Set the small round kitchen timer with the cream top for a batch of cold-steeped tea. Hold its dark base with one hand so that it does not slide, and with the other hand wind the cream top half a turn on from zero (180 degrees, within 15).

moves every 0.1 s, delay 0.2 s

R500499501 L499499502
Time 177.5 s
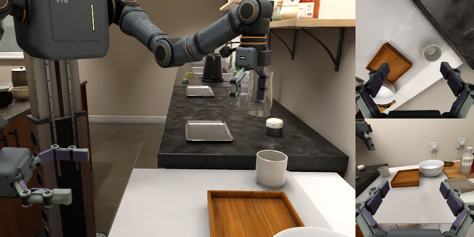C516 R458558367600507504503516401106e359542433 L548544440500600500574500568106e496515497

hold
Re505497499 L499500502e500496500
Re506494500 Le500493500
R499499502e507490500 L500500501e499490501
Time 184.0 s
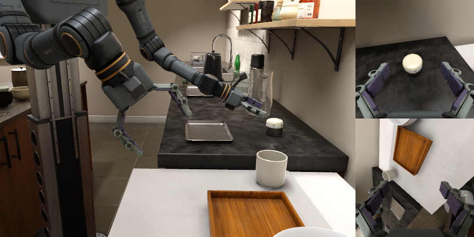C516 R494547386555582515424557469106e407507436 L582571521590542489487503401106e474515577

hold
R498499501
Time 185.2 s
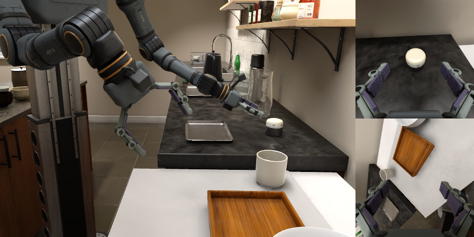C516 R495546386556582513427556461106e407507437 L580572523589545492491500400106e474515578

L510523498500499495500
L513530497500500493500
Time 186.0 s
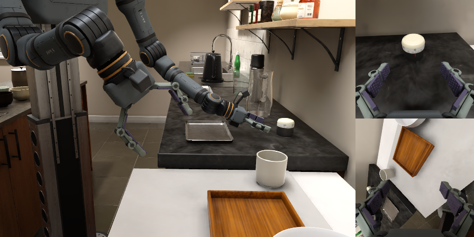C516 R495546386556582512427556461106e407507437 L588586522593535493493500400106e477520561

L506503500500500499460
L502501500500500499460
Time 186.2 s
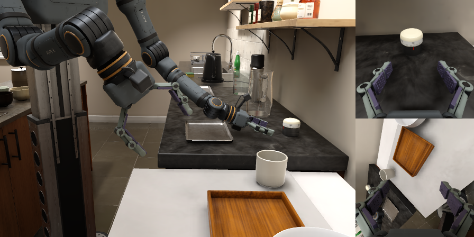C516 R495546386556582513427556461106e407507437 L590588521594534493493500400091e479520557

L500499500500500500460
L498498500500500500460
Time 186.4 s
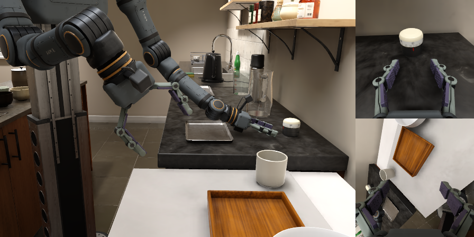C516 R495546386556582513427556461106e407508437 L592589521594533493493500400063e481520554

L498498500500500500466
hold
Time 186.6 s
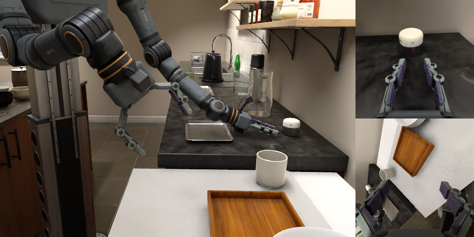C516 R495546386556582513427556461106e407508437 L592589521594533493493500400034e481520553

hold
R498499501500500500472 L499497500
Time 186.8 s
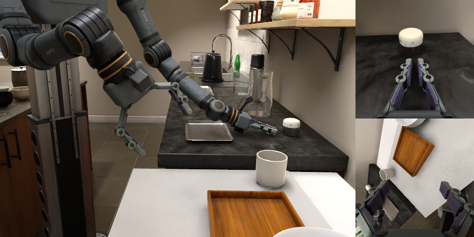C516 R495546386556582513427556461106e407507437 L592589521594533493493500400012e481520554

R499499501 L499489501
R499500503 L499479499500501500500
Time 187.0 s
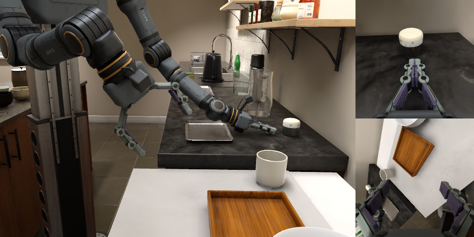C516 R495546386556582513427556461106e407507437 L592589521594533493492500400000e481520554

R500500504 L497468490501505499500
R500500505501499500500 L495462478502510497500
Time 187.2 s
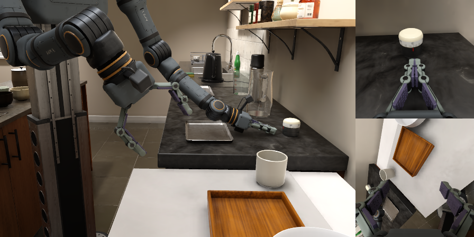C516 R495546386555582513427556461106e407508437 L592589521594533493493500400000e481520554

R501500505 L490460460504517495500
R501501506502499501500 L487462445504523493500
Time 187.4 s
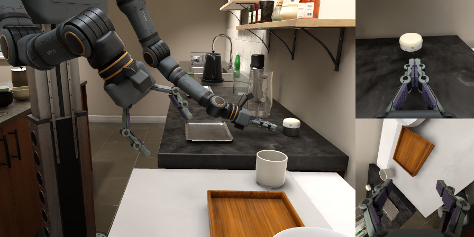C516 R495547386555582513427556461088e407508438 L592585520594533492491500400000e480520558

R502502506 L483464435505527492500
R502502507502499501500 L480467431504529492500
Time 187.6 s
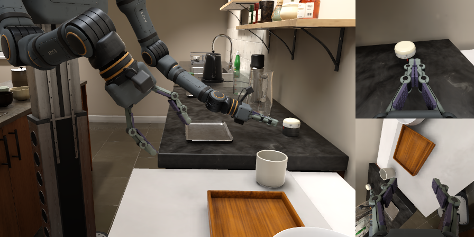C516 R495547387555582514427556461078e407507438 L591579515594531485484502401000e478520562

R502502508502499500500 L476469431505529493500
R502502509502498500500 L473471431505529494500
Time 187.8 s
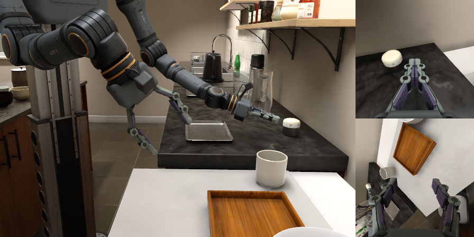C516 R496547388555582515427556461078e408507438 L589573505592528473470506405000e477520563

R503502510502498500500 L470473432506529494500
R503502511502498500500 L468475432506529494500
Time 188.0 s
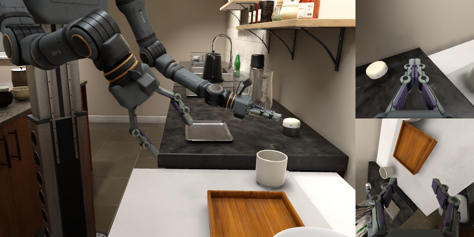C516 R497548389554582516426556461078e409507438 L586568494588525459456510411000e476520562

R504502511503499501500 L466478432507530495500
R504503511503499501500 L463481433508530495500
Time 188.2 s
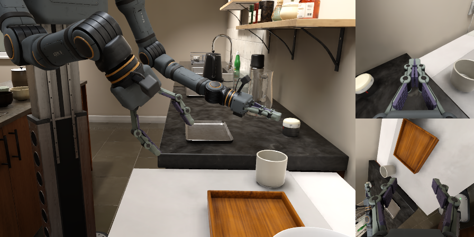C516 R497548391554582517427556461078e409507439 L581564483581524447443514419000e475521561

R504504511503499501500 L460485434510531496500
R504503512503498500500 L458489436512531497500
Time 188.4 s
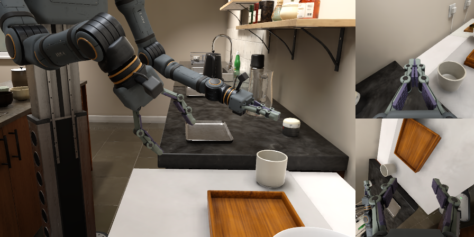C516 R498548392554582519427557461078e410507439 L577561475575523438434518427000e475521559

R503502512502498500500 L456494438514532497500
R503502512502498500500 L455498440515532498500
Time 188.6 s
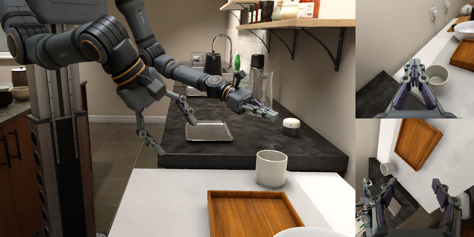C516 R499550394553582521427557462078e411506439 L570558461562525425421524443000e475522556

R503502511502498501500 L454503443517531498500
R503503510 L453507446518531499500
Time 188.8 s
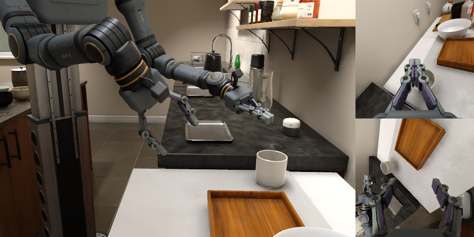C516 R500550396553582523427557462078e411506440 L563557451549530418413530460000e476522551

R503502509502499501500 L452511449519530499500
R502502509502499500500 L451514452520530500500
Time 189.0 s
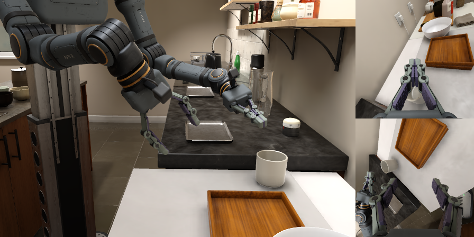C516 R501550397552582524428557462078e412506441 L558557444538534414409533473000e477522545

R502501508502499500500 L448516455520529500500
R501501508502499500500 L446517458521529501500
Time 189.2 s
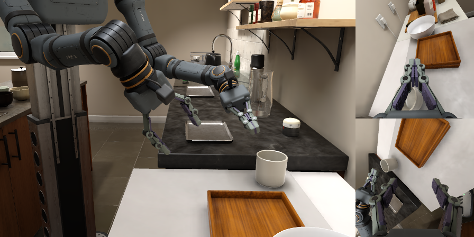C516 R502551399551582525427557462078e413506441 L548559433520545413407536497000e478521538

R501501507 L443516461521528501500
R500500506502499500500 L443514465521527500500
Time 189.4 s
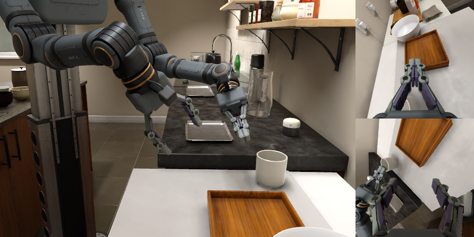C516 R502552400551582526428558462078e413506441 L540562425507554416408536516000e478520530

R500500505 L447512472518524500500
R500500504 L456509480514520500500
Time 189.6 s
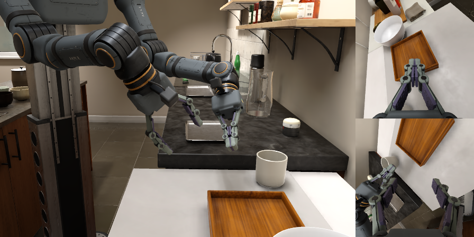C516 R503552402551582527428558462078e413506442 L532565418494563423412533534000e479517521

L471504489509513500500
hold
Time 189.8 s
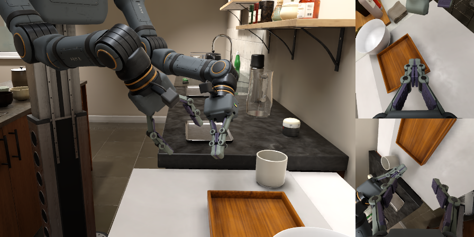C516 R503552402551581528428558463078e413505442 L525567414486570430417530547000e478513512

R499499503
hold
